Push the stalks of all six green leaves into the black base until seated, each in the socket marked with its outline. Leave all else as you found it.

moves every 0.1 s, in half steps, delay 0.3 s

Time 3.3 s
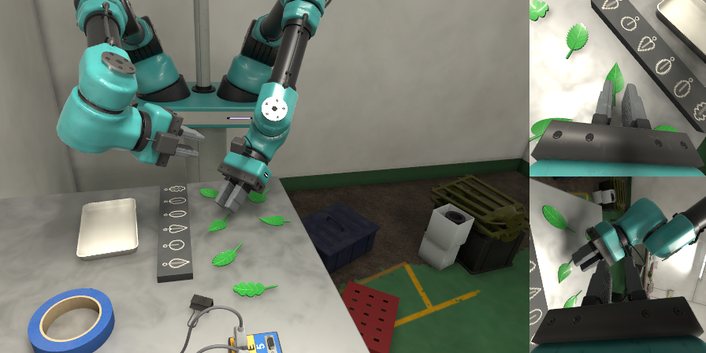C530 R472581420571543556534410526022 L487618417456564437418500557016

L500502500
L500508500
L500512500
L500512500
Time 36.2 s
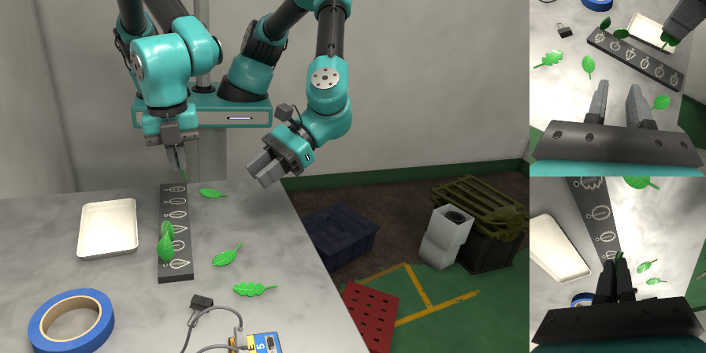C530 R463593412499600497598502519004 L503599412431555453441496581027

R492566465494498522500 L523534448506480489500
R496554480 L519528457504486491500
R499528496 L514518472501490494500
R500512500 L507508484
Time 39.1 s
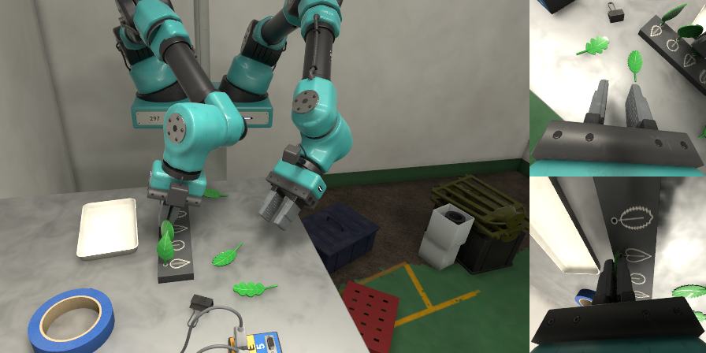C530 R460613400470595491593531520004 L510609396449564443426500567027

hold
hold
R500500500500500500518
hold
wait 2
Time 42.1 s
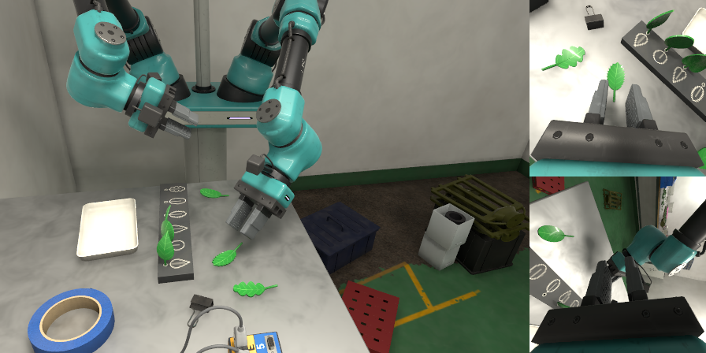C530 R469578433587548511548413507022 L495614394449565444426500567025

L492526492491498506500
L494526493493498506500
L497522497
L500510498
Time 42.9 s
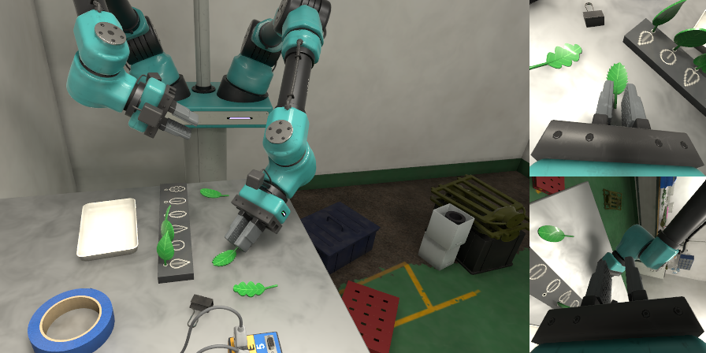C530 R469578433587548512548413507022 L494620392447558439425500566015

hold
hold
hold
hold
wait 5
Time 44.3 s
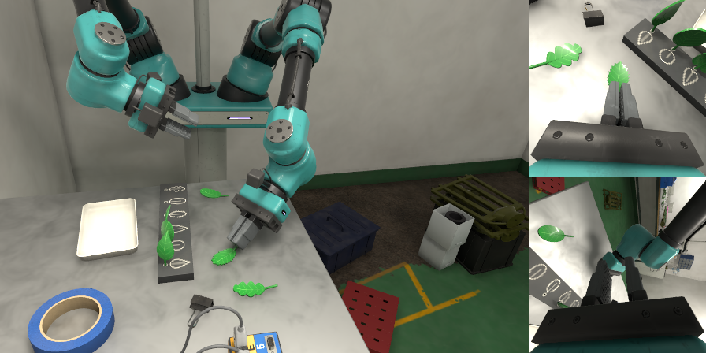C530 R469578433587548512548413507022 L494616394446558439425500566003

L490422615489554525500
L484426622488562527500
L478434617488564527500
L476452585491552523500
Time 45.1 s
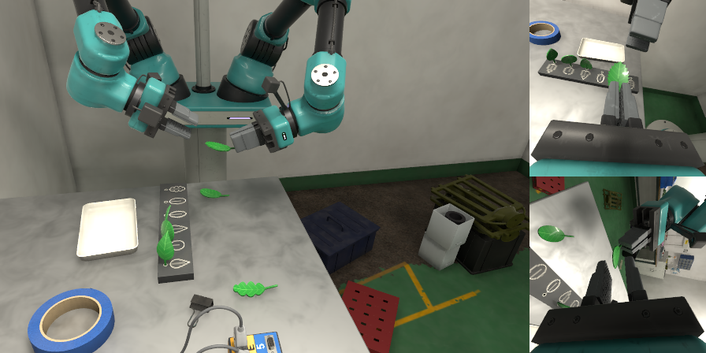C530 R469578433587548512548413507022 L488585434406530482481499598003

hold
R504504501503502493500
R511508502503502487500
R521514504504502489500
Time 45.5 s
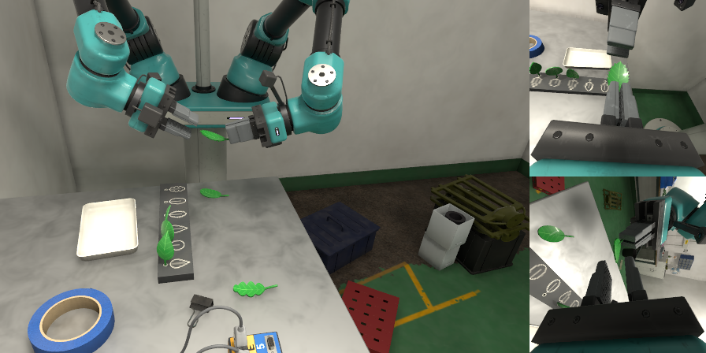C530 R469578433587548512548413507022 L486584436405528487487499599003

R534518507502502491500
R542518507
R540518506
R531514503
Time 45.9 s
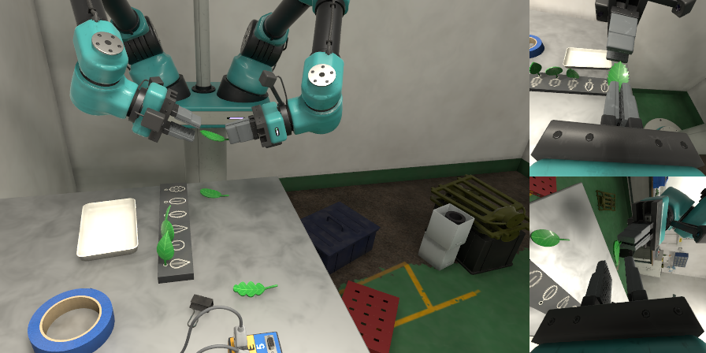C530 R473580433590542511542409504022 L486584436405528487487499599003

R521510502
R513506501
hold
hold
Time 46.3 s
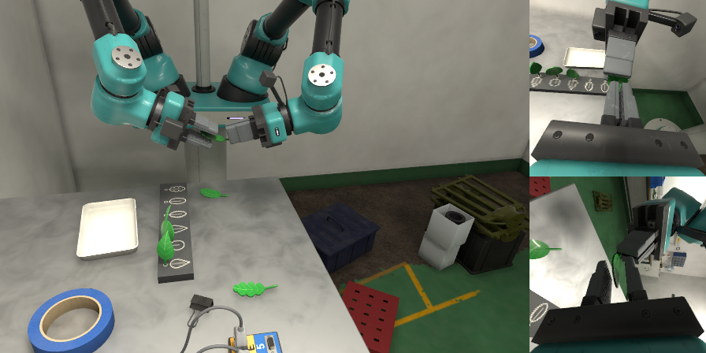C530 R481584434591541511541409504022 L486584436405528487487499599003

R500498500502500500478
hold
hold
hold
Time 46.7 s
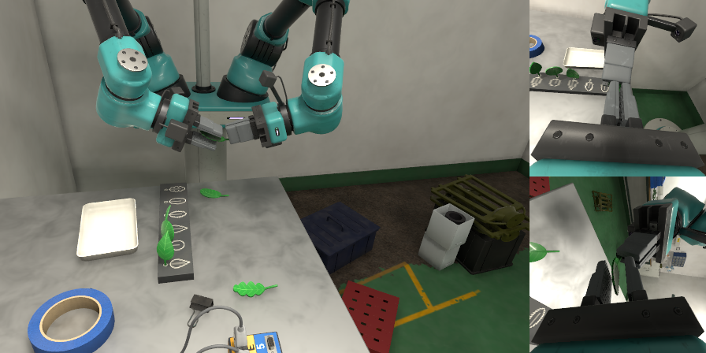C530 R482584434591541511540409504022 L486584436405528487487499599003

R500500500
hold
hold
hold
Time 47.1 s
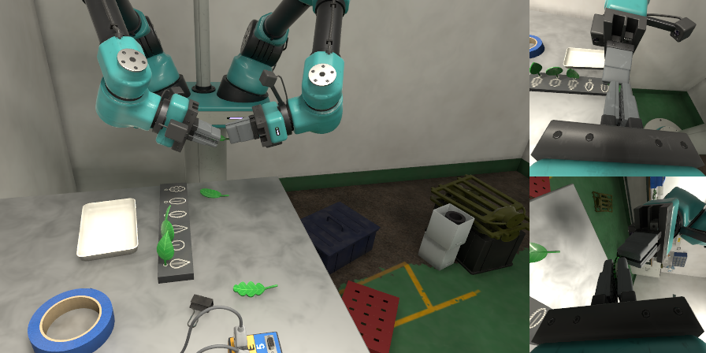C530 R482585434591541511541409503005 L487584436405528487487499599003

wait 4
L500502500500500500525
hold
R500498500
hold
hold
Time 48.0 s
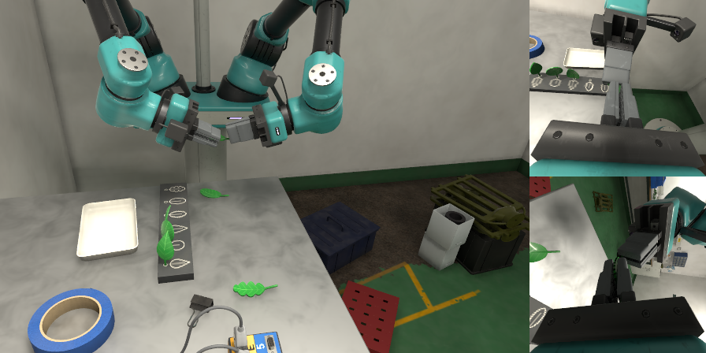C530 R482584434591541511540409503005 L487584436405528487487500599011

hold
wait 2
R485504495496500517500 L509500502500504498500
R467508491493498534500 L521500504499510494500
R458510485491496551500 L532506505498514490500
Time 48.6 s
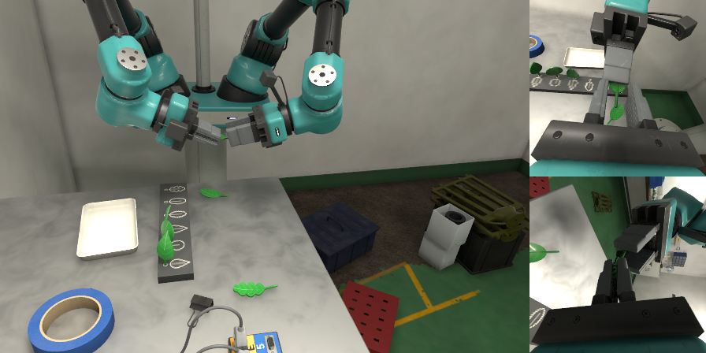C530 R482584434591540511540409503005 L487584436405528487487500599028

R454514477488496566500 L534514507499520486500
R459514472487496570500 L532520507499522484500
R462516467487496570500 L530526506499522484500
R464518467485496573500 L528532506497522484500
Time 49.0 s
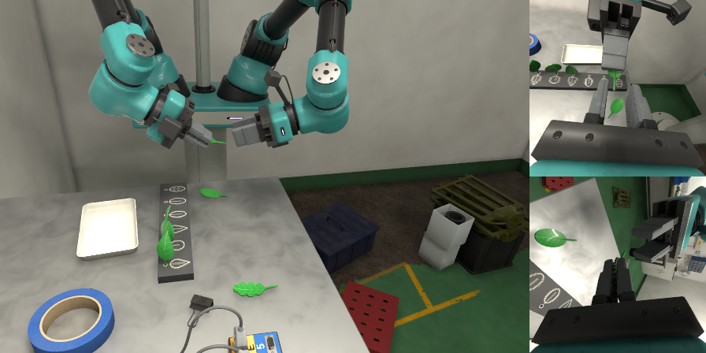C530 R474586432575565510564424509005 L492585437406533495495501600028

R466518466485496573500 L526532507497522484500
R468520466485496573500 L526534507499524484500
R470522464485496571500 L526536505499524484500
R470530464485496571500 L526538505499522484500
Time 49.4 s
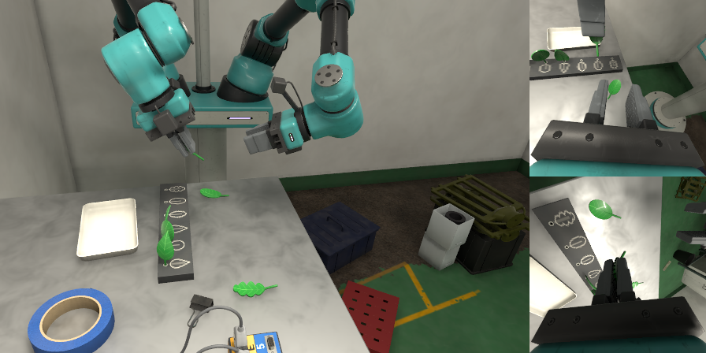C530 R466589425532594504593467517005 L498591438411544510512502599028

R473540463484496569500 L528538504497520484500
R479558468488498550500 L528538504497520486500
R489570476494498528500 L528536504499518488500
R493554487 L522528506500512492500
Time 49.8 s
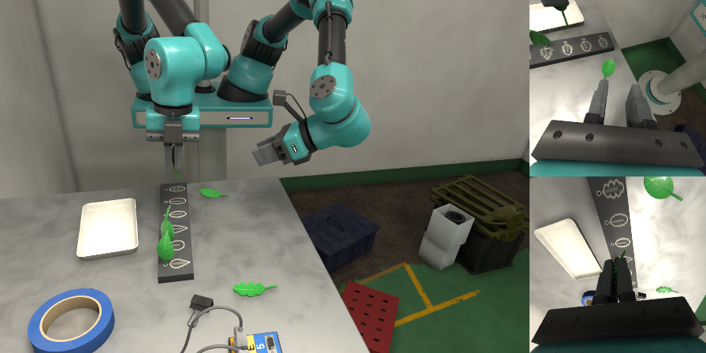C530 R459595417481598494596520520005 L504598440419554524529501596028

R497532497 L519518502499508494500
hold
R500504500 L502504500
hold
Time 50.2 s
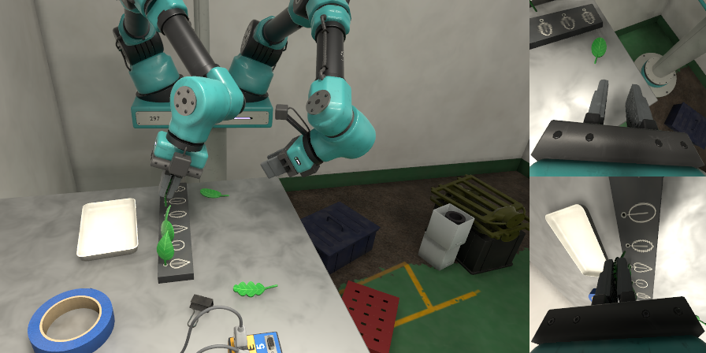C530 R457606413464593490591538520005 L510605441427560532540500592028

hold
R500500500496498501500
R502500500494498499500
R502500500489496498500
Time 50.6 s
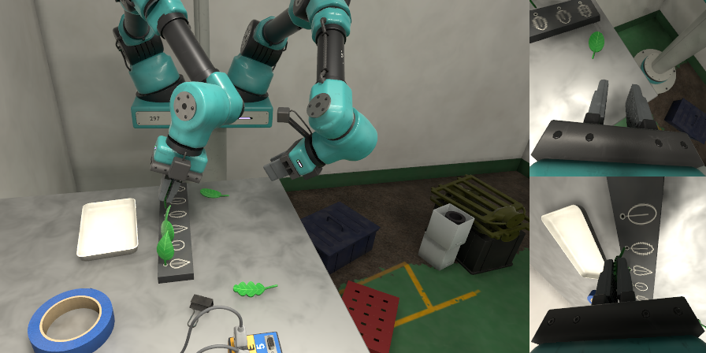C530 R457607413464593490591538520005 L510606440428561533541500591028

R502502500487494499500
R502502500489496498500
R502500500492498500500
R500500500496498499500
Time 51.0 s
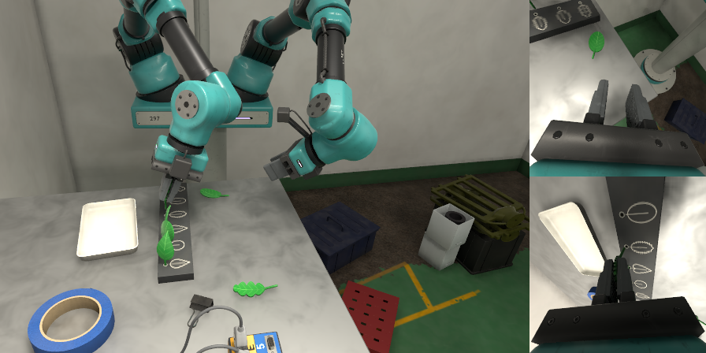C530 R457608413465592482590539520005 L510606440428561532541500591028

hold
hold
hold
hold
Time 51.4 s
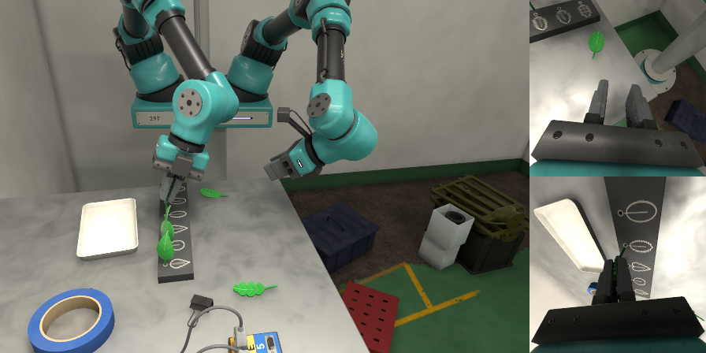C530 R457608413466591478590538520005 L510606440428561532541500591028

hold
R500502500
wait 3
R500502500
R500506500
R500510500
R497510497
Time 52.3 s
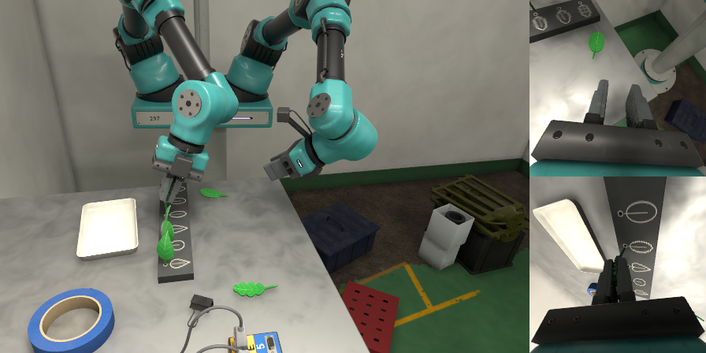C530 R458608413466591478590538520005 L510606440428561532541500591028

R497508495
R499508494
R502506498
R500504498
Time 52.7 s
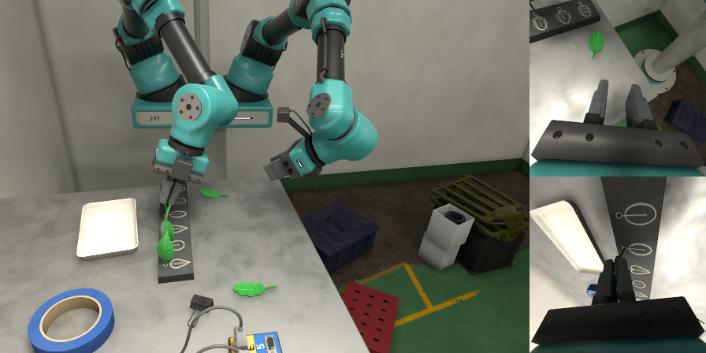C530 R457610412466591479590538520005 L510606440428561532541500591028

hold
hold
hold
R500506500
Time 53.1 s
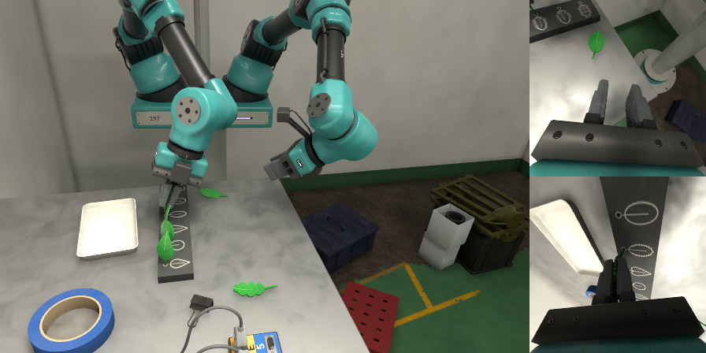C530 R457611412466592479590538520005 L510606440428561532541500591028

R500512500
R500514498
R500512498
R500508500
R500506500
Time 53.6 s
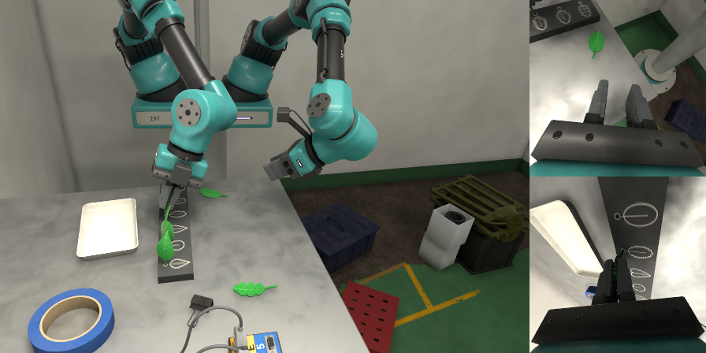C530 R457612412466591479590539520005 L510606440428561532541500591028

hold
hold
R500500500
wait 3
R500500500500500500517
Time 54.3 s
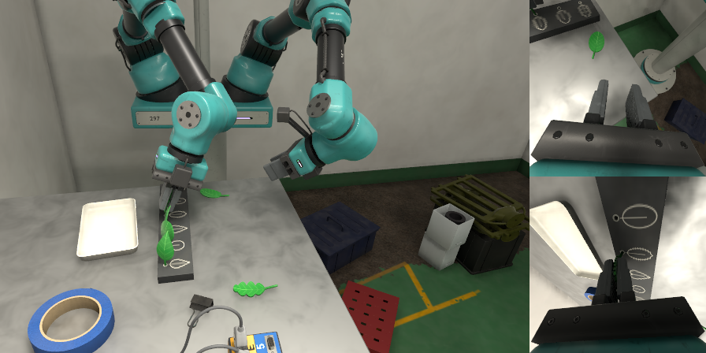C530 R457613412466591479590539520005 L510606440428561532541500591028

hold
hold
hold
R502494502 L502498500
R509480504 L505490495
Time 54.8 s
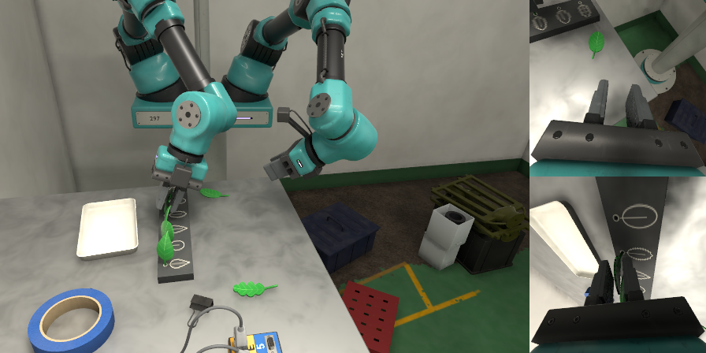C530 R457613412466591479590539520022 L510606440428561532541500591028

R516462509 L500486492
R521444512 L481488490
R522440516502500491500 L465494491
R523448520509500467500 L459500492
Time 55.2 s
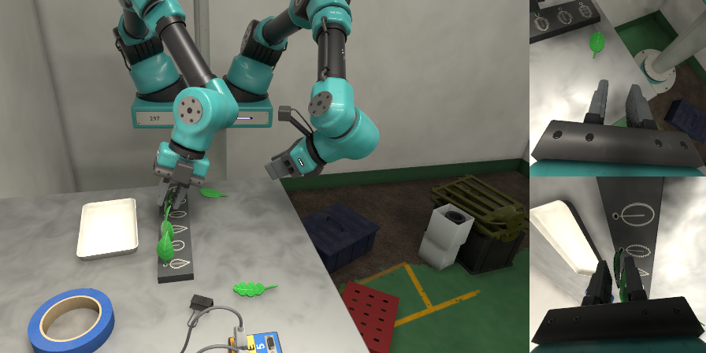C530 R459608413466591478590539520022 L511604439428561532541499591028

R522460524515500446500 L460504494
R516468525518502435500 L460506496
R514470526520502430500 L459508499
R511472524520502432500 L463512498
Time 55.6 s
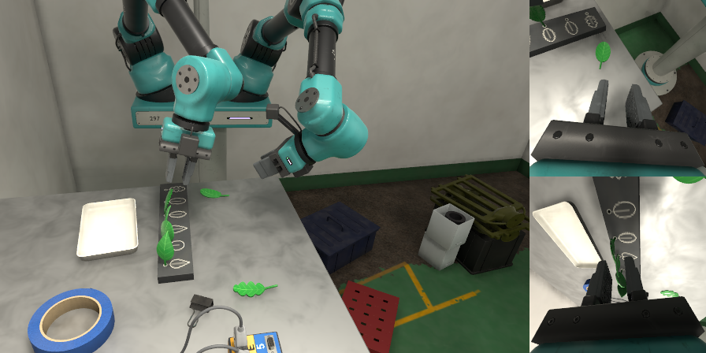C530 R464597417486598484596517522022 L503604438428561533541499591028

R509472525518500433500 L463512500
R509470525518500433500 L463514500
R510468527520502432500 L465516499
R508466529522502430500 L469522499
